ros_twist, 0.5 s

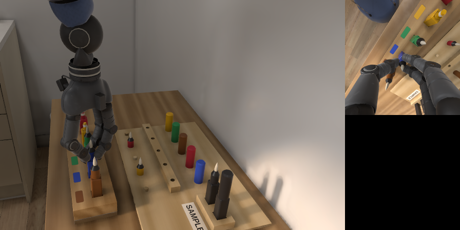R 612 -80 113, 0 0 -100, 67 74 0, 3, tips 0 -18 178, 15 8 177, -15 7 177. Camera 718 -651 517, 11 87 -47, 99 -9 6

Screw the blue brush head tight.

twist: {linear: {x: -0.001, y: 0.001, z: -0.001}, angular: {x: 0.00, y: 0.01, z: -0.63}}
gripper: {position: 0.000}
thumb: {thumb_x: 0.000, thumb_y: -0.005, thumb_z: -0.001}
index: {index_x: 0.000, index_y: 0.014, index_z: 0.002}
middle: {middle_x: 0.000, middle_y: 0.018, middle_z: 0.003}
